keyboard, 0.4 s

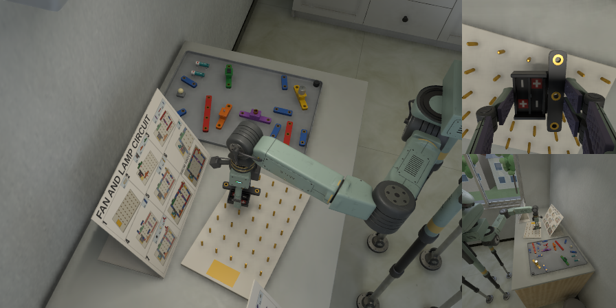R 60 1137 673, 0 100 0, 22 0 98, 61. Base. Camera 1227, 2 82 58, 100 -3 0

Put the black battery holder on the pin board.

> a16 r2 s92 e8 x8
